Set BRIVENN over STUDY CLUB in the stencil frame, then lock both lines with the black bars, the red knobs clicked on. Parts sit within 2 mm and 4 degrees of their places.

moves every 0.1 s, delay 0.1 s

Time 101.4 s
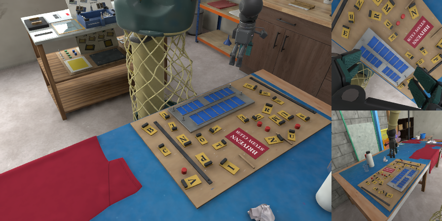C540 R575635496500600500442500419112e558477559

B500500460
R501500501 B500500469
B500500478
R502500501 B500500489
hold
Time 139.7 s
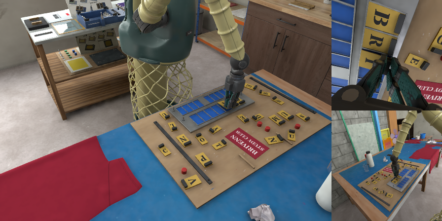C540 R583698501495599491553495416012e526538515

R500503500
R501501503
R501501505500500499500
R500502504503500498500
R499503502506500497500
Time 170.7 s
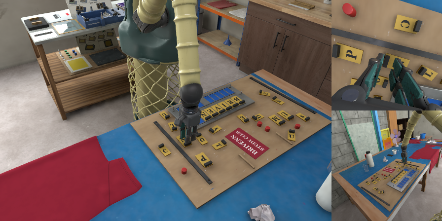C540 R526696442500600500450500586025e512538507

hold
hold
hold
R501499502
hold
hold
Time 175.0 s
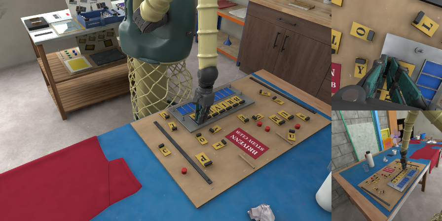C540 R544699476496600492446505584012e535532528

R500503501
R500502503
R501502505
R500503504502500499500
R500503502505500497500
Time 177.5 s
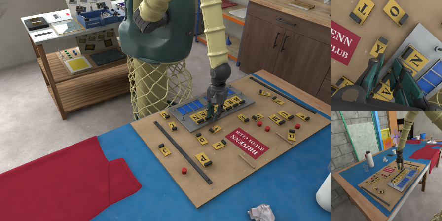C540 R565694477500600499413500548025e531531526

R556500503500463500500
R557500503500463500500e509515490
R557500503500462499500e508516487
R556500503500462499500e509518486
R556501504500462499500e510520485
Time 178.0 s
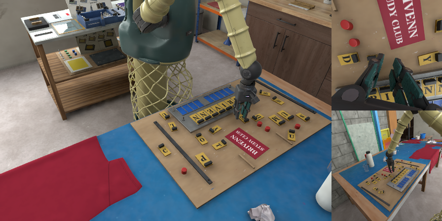C540 R600694479499600499404499470025e538540521

R557501503500462499500e511523485
R557500503501463499500e513525486
R556500503501463499500e514527486
R556500503500462499500e515529487
R556500503499462499500e517532488
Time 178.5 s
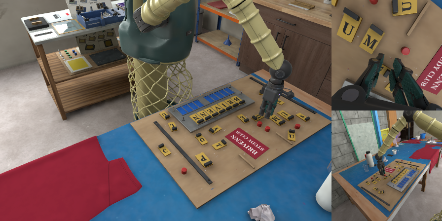C540 R631693481499600500449500414025e547554514

R557500503500462499500
R557501503500463499500
R556501503500463499500
R556501504500463499500
R554501504499464499500
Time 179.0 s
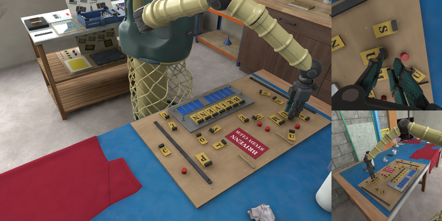C540 R662693483499600500518500402025e560576511

R546503503499469499500
R536504503500475499500
R523504502500485499500
R511504501500493499500
R504502501
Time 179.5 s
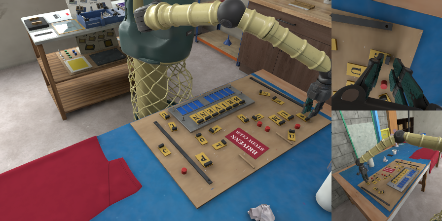C540 R676695484500600500549501413025e570591514

hold
hold
hold
R500505500
R501511501499499500500
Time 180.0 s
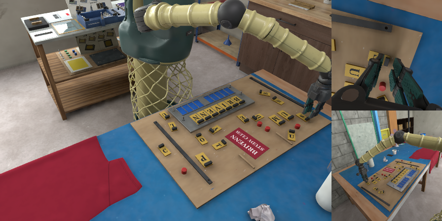C540 R677697484500600500550500413025e570591514

R501515501
R500515501500500500500
R499511500
R500507500
R500504501
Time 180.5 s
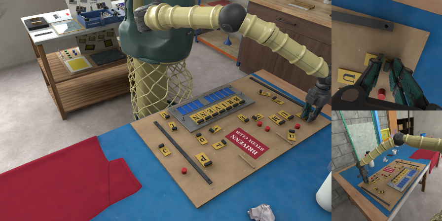C540 R677703484500600500550500413025e572595514

hold
hold
R500499499500500500475
R500500500
hold
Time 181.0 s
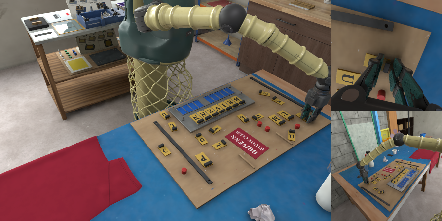C540 R677703484500600500550500413013e572596514

hold
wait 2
R500495500
R499491500
R496485503e493488497
R490481507e489479496
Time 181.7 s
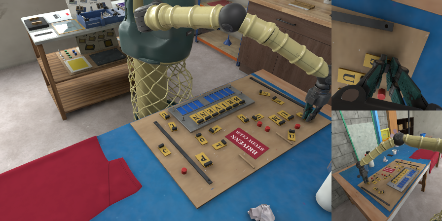C540 R676701484500600500550500413012e570593514

R479479515499499500500e482464496
R466482523499499501500e476456496
R455487530499499502500e473452499
R449493534499499502500e472453502
R446497535499499502500e474456505
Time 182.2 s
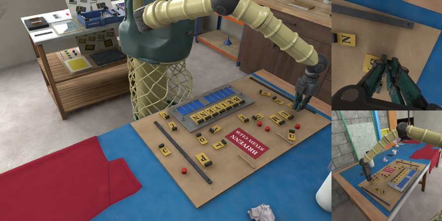C540 R656693497500600497551497414012e557569513

R445499536499499502500e477459508
R445499537499500502500e479462511
R445499536499500503500e482464515
R445500536499499503500e484466518
R446500536498499502500e486467520
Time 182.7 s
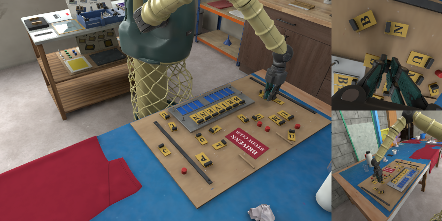C540 R629692515498600494552496415012e546547520

R446499536498499502500
R446499535499499503500
R452500532499499502500
R460501527499500502500
R473503519
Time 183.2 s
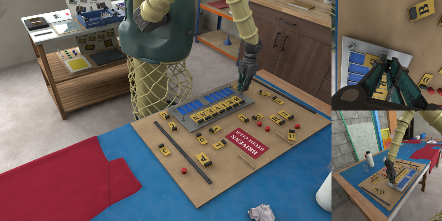C540 R601692533496599490554494416012e542531535

R485505510
R493506504500499501500
R498505501
R500503501500500500500
hold
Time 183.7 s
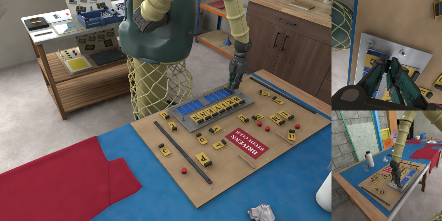C540 R594695537494599490554494416012e544531538

hold
hold
R500504500
R500509499e507506500
R500510499e507506500
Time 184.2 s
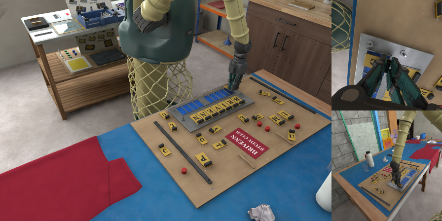C540 R594697537494599490554495416012e546532538

R500507500e506504501
R500504501e505502502
R500503501e504502501
R501502502e503501502
R501501504500500499500e501500501
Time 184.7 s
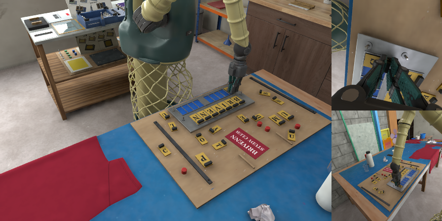C540 R595700538495599490554494416012e548533539

R500502503503500498500e494503488
R500504501506500496500e485507473
R499504500507500496500e481509468
R499504499506500497500e484509474
R500503500503500498500e492505487
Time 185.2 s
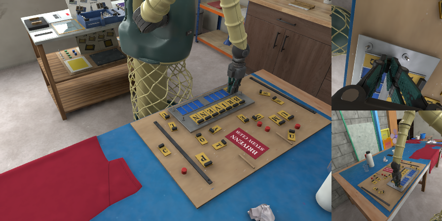C540 R594701537500600499554499416012e541536527

R500502501501500499500e499501498
hold
hold
R500502501501500500510
hold
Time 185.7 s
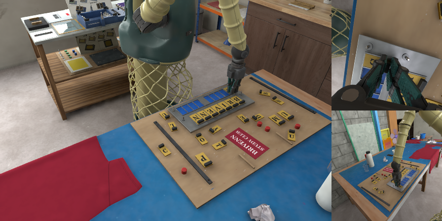C540 R594701537500600499554499416012e540537527

hold
R500501501500500500500
hold
hold
R500497501
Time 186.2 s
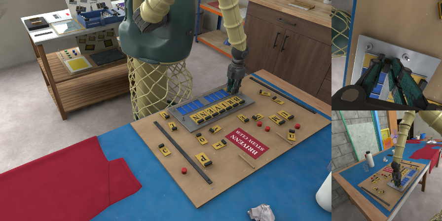C540 R594701537500600500554500416022e540537527

R500492500
R499487496500502500500
R497484489500506500504
R493486474500513500500
R488491460500520500500
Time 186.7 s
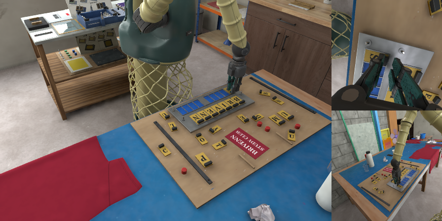C540 R593695532500600499545499411026e533533524

R484496447500526500500
R483498439500530500500
R482500437500532501500e478506480
R481500437500532501500e480507481
R481500436499532500500e483507484
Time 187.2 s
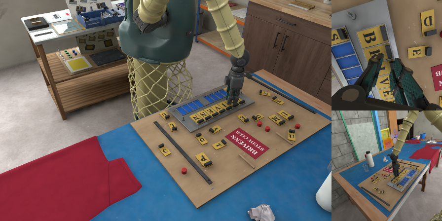C540 R583694499500600501490501400026e519536513

R482500436499532500500e485508485
R482500437499532501500e488509486
R482500437499532501500e491510487
R482500437499532500500
R482500439499530500500
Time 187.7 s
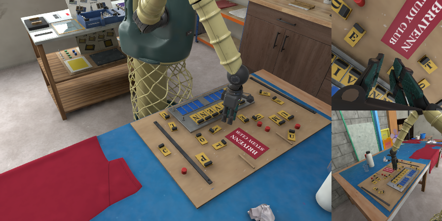C540 R573694463500600501434501425026e511542504

R485501447499526500500
R488503458499522500500
R492504474499514501500
R497503488499506500500
R499502496499502500500
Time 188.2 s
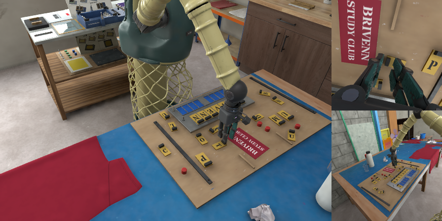C540 R567695444500600500413501451026e511548499

hold
hold
R501499501
hold
hold
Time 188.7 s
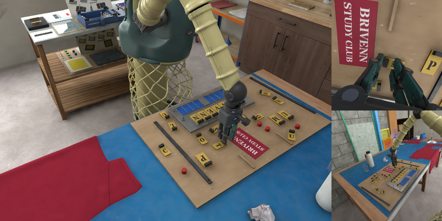C540 R567695443500600500412500452026e511548499

R500505501
R500511501
R501515500
R501515500
R500512501
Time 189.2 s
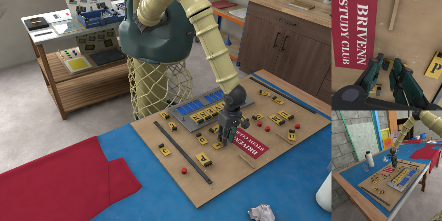C540 R568701443500600500412500452026e514551497

R500507501
R500503500
hold
hold
R500499501500500500475
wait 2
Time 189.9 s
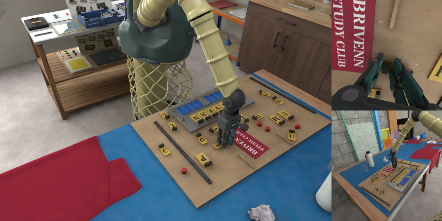C540 R568703444500600500412500452026e514552497

hold
hold
hold
hold
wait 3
Re492502495
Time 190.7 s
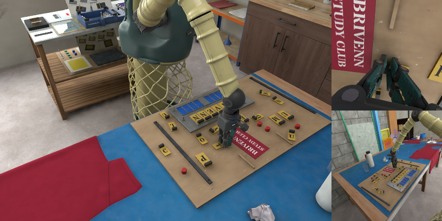C540 R568703443500600500412500452012e514552497

Re483505490
Re479507488
Re477509488
Re477510488
Re476511487
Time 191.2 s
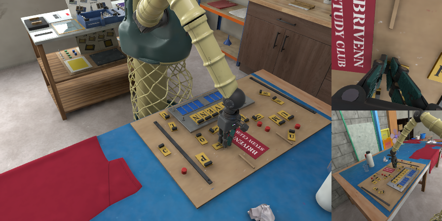C540 R568703443500600500413500452012e503556491

Re476512487
Re476514487
Re476515488
Re477516488
R500496501
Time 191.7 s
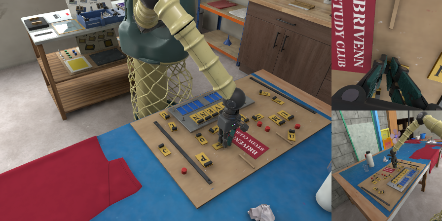C540 R568703443500600500412500452012e490563484

R500492501
R502487504500501500500e495494503
R502483509500504500500e496489506
R504481521500510500500e502479512
R508481534500516499500e510471519
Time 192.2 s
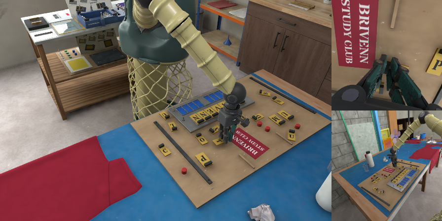C540 R568697448501600500409501459012e488558487

R511486547499522499500e523465526
R512491556498527500500e534462533
R513495560498529499500
R513498561499529499500
R513499560499529499500
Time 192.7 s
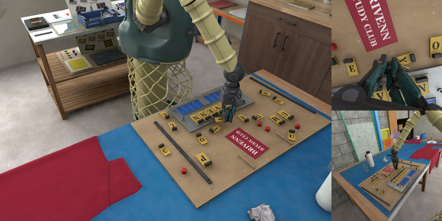C540 R575692478502600495400502507012e508537507

R513500560498530500500
R513499560498530500500e556478558
R513499561498529500500e549483558
R513499560499529500500e546487561
R512500558499528500500e542491562
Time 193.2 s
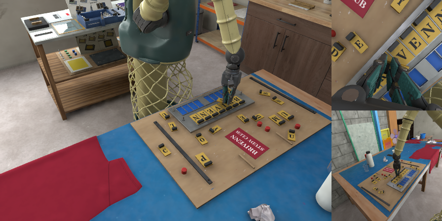C540 R582692514498599490424505564012e539526541

R512500552499525500500e532495552
R509501544499521501500e522498540
R506503529500514501500e514501524
R504505516501508500500e510502511
R503505507e505503501
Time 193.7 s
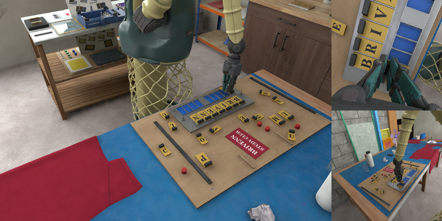C540 R585694532494599490445506584012e552525562

R501504501500501500500e503503498
R500502500e501502498
Re500500499
hold
hold
